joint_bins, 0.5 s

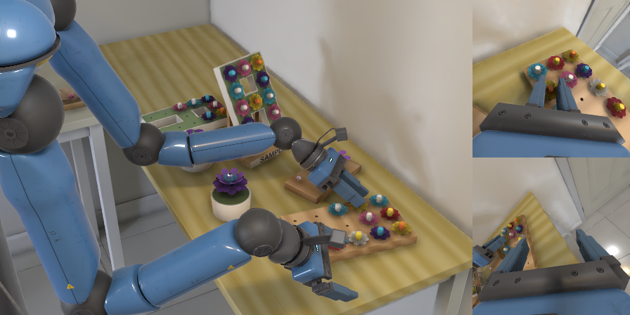R joints 9 0 122 18 -76 -170, 568 -229 129, 74 18 -65, -11 -92 -38, 94. L joints -7 20 80 26 -51 148, 706 61 53, 69 -43 -59, -53 -85 0, 25. Torso joints 685. Base. Camera 252 -1011 922, 13 82 -55, 98 -17 -2

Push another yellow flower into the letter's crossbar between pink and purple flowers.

128 128 128 128 128 128 255 128 128 127 128 128 128 20 128 128 128 128
